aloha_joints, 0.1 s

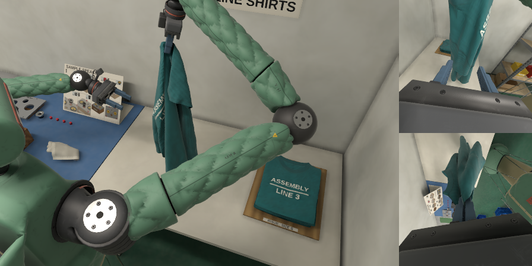R joints 104 47 -65 109 120 -105 -40, 636 -166 1552, -5 26 -96, -92 -38 -6, 3. L joints 72 59 -78 123 -47 34 -57, 639 63 1256, -1 -95 -30, -100 1 -1, 58. Torso joints 848. Base. Camera -169 -562 2059, 66 23 -72, 33 -94 0
[1.263, 1.028, -1.360, 2.143, -0.815, 0.589, -1.000, 0.53, 1.812, 0.817, -1.143, 1.898, 2.094, -1.835, -0.704, 0.02, 0.848, 0.000, 0.000, 0.000]

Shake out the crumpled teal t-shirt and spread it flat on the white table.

[1.250, 1.023, -1.354, 2.142, -0.807, 0.580, -1.013, 0.53, 1.852, 0.814, -1.191, 1.891, 2.107, -1.846, -0.835, 0.00, 0.847, 0.000, 0.000, 0.000]
